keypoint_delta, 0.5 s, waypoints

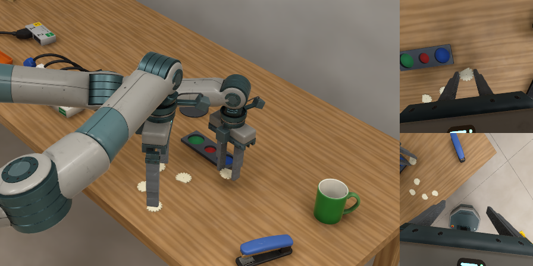R -44 894 1021, 0 100 0, -10 0 -100, 128. L 134 1139 1346, 1 100 0, 69 0 -72, 44. Camera 1191, 3 60 80, 100 -5 0

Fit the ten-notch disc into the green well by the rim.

R500500500500500500500500500 L439488631496501503502501496
